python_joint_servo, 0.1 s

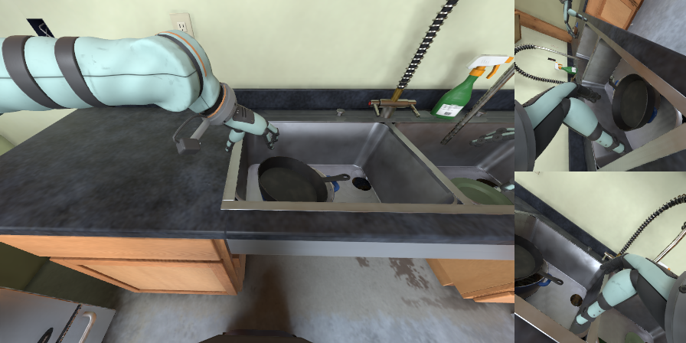R joints 89 132 -79 117 135 -34 7, 455 -451 1055, 30 26 -92, 95 0 31, 81, tips 12 -10 103, 18 89 104, 3 89 105. L joints 120 62 -82 113 110 -57 11, 503 23 1053, 37 6 -93, -17 98 0, 81, tips 12 11 103, 17 -86 105, 3 -90 105. Torso joints 170. Camera 198 1 1286, 70 2 -71, 2 -100 -1
right.servo_j([1.558, 2.303, -1.383, 2.039, 2.364, -0.598, 0.120])
right.gripper.move(0.081)
right.move_thumb(0.012, -0.010, 0.103)
right.move_index(0.018, 0.089, 0.104)
right.move_middle(0.003, 0.089, 0.105)
left.servo_j([2.091, 1.089, -1.428, 1.974, 1.915, -0.992, 0.190])
left.gripper.move(0.081)
left.move_thumb(0.012, 0.011, 0.103)
left.move_index(0.017, -0.086, 0.105)
left.move_middle(0.003, -0.090, 0.105)
torso.move(0.170)

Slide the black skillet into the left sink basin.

finish()
